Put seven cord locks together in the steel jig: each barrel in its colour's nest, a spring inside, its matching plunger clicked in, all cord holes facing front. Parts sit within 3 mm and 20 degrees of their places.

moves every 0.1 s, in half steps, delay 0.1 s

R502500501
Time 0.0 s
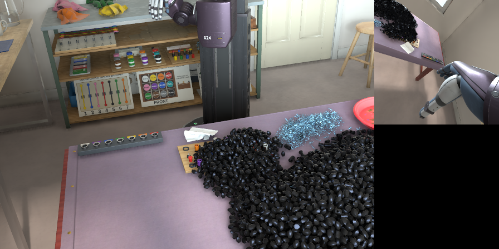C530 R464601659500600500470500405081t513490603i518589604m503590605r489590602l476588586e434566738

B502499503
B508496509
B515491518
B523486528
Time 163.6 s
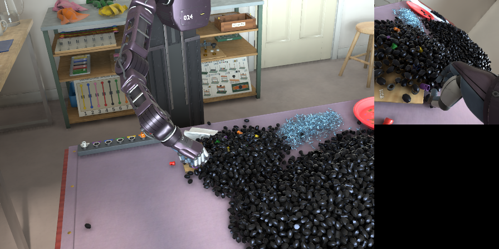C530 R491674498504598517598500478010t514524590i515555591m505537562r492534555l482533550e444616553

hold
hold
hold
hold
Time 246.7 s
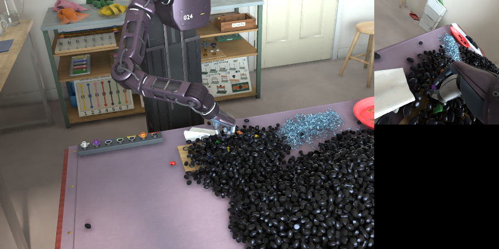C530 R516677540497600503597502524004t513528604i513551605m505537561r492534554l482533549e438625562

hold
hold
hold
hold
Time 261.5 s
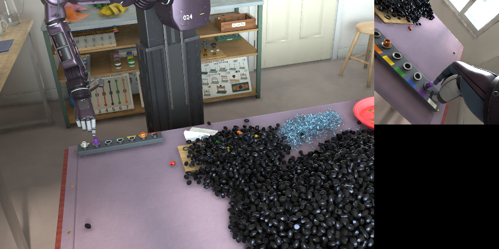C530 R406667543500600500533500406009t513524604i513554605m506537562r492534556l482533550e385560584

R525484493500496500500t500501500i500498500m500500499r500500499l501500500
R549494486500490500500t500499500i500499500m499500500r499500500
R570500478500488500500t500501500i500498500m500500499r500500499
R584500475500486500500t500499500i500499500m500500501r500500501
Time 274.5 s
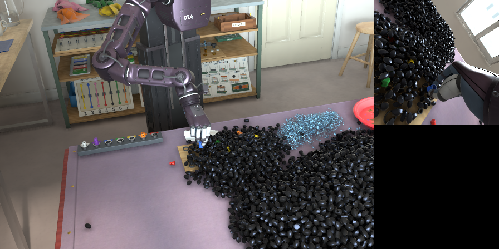C530 R492664516492600494549499413004t512527605i513550606m505537561r492534554l482533549e420612560

R402498537503510499500
R402498537502510501500
R398498535500510500500
R398500535501508498500
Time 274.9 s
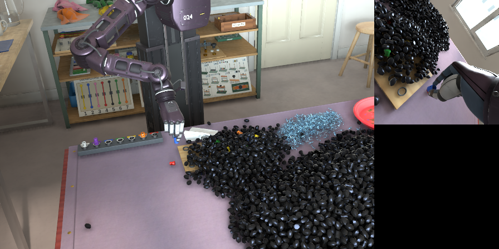C530 R472664523492600495543499410004t512527605i513550606m505537561r492534554l482533549e403601567

R400500536501508498500
R401500534501510498500
R399500533502510501500
R398500535502510501500
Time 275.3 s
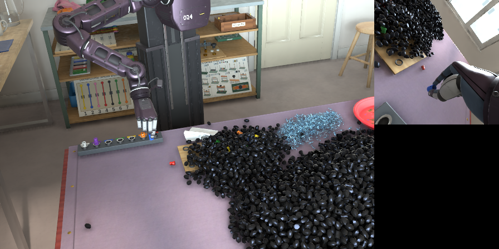C530 R451664530493600496537499407004t512527605i513550606m505537561r492534554l482533549e393581571

R398498535501510498500
R400498536501510498500
R405500534503510499500
R413502530503508499500
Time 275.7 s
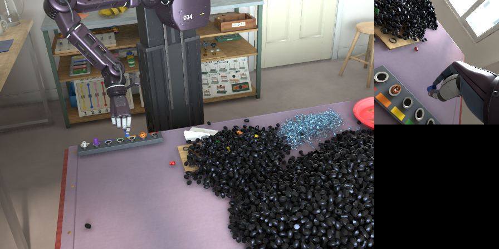C530 R431664537494600497531499405004t512527605i513550606m505537561r492534554l482533549e392563572

R425506527500508500500
R439512522500506500500
R461522514500504500500
R482526506
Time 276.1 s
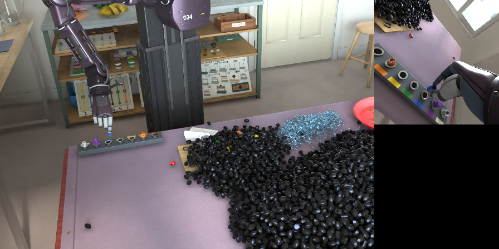C530 R417667542495600497527499404004t512527605i513550606m505537561r492534554l482533549e391560574

R496518500
R502508501500502500500
R502500501
hold
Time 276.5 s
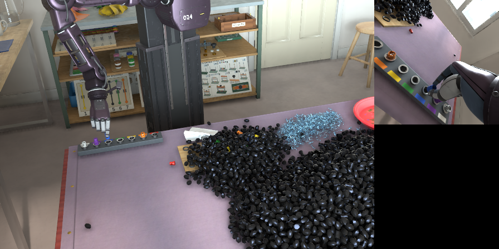C530 R417669542495600497526499404004t512527605i513550606m505537561r492534554l482533549e391563574

hold
hold
hold
R503498499
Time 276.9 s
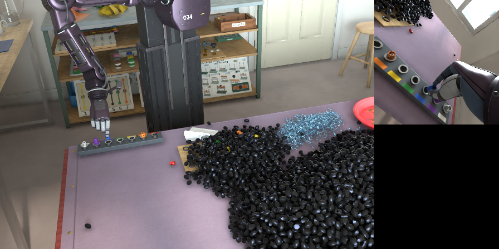C530 R417669542495600497526499404004t512527605i513550606m505537561r492534554l482533549e391563574

hold
hold
hold
hold
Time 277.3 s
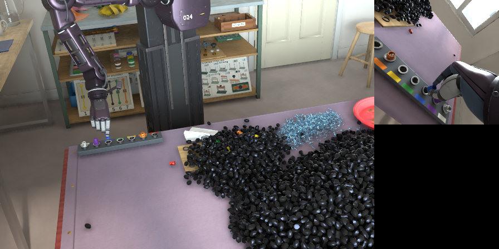C530 R417669541495600497526499404004t512527605i513550606m505537561r492534554l482533549e391562574

hold
hold
hold
hold
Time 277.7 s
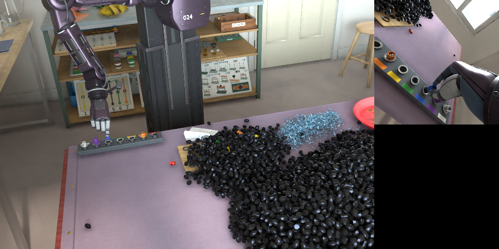C530 R417669541495600497526499404004t512527605i513550606m505537561r492534554l482533549e391562574

hold
hold
hold
hold
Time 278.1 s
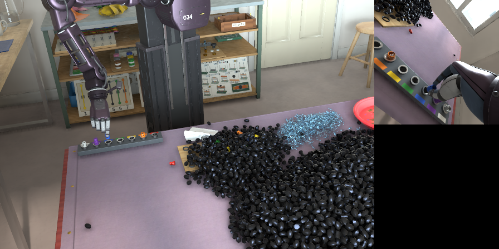C530 R417669541495600497526499404004t512527605i513550606m505537561r492534554l482533549e391563574

hold
hold
hold
hold
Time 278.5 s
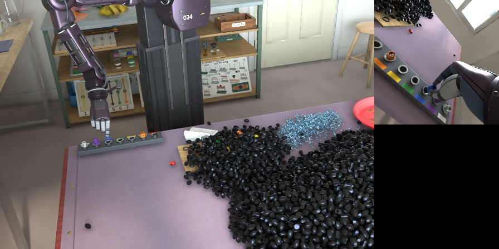C530 R417669541495600497526499404004t512527605i513550606m505537561r492534554l482533549e391563574

hold
hold
hold
hold
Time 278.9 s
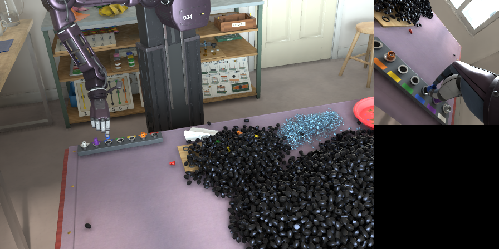C530 R417669541495600497526499404004t512527605i513550606m505537561r492534554l482533549e391563574

hold
hold
hold
hold
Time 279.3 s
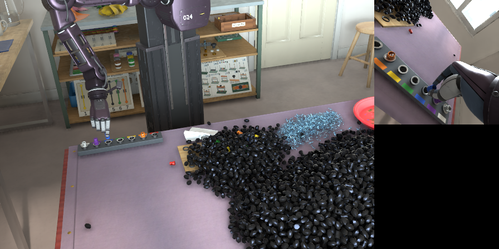C530 R417669541495600497526499404004t512527605i513550606m505537561r492534554l482533549e391563574

R503506497500512504500
R503512497501522507500
R503516499502516505500
R502514501501506503500
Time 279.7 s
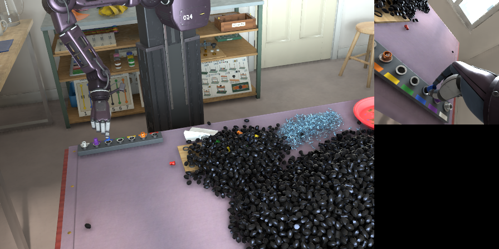C530 R417671541492600499517500401004t512527605i513550606m505537561r492534554l482533549e391565573

R502510501
R502508501
R502508501
R502508501
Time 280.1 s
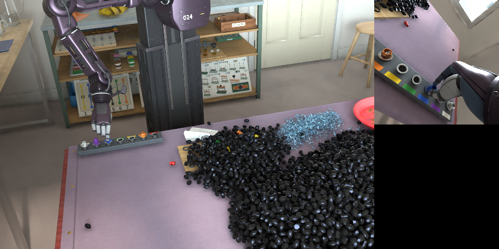C530 R417673541491600499516500401004t512527605i513550606m505537561r492534554l482533549e391568573

R502506501
R502506501
hold
Rm500500499
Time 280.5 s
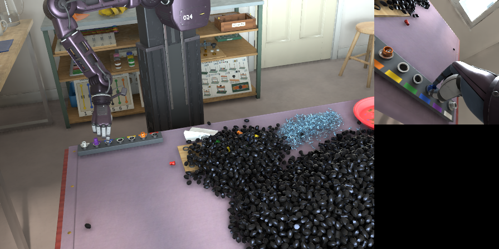C530 R417674541491600499517500401004t512527605i513550606m505537561r492534554l482533549e391569573

Rt500501500i500499500
Rt500499500i500501500m500500501
Rt500497500i500503500m500500501
Rt500495500i499505500
hold
Rt500499500r500500501l500500501
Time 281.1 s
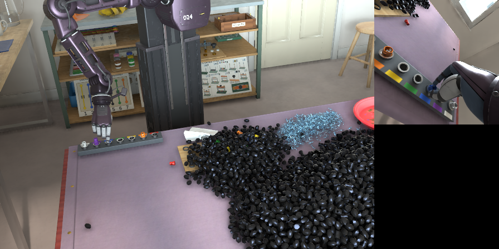C530 R417674541491600499517500401011t512523605i513554606m505537561r492534554l482533549e391569573

Ri500500499m500500501
Rt500502499
hold
hold
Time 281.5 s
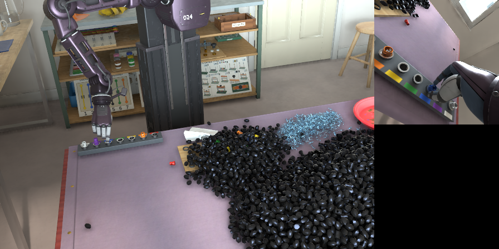C530 R417674541491600499517500401010t512524605i513554605m506537562r492534555l482533549e391569573

hold
hold
hold
hold
hold
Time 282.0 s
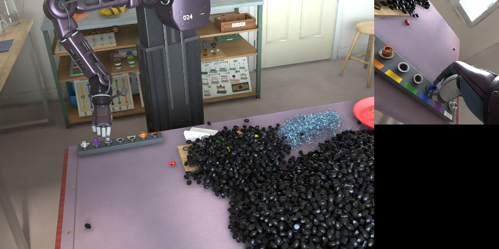C530 R417674541491600499517500401009t512524604i513554605m506537562r492534555l482533549e391569573

hold
hold
hold
hold
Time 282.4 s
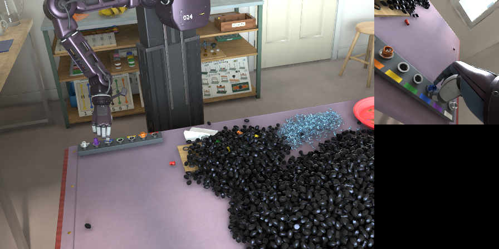C530 R417674541491600499517500401009t512524604i513554605m506537562r492534555l482533549e391569573

hold
hold
hold
hold
hold
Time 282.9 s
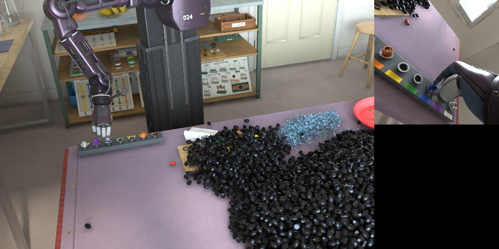C530 R417674541491600499517500401009t512524604i513554605m506537562r492534555l482533549e391569573

hold
hold
hold
hold
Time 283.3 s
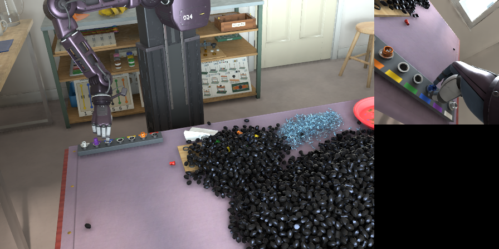C530 R417674541491600499517500401009t512524604i513554605m506537562r492534555l482533549e391569573

hold
hold
hold
hold
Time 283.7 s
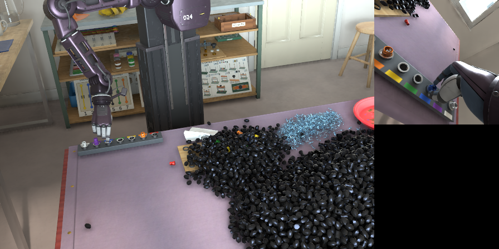C530 R417674541491600499517500401009t512524604i513554605m506537562r492534555l482533549e391569573

hold
hold
hold
hold
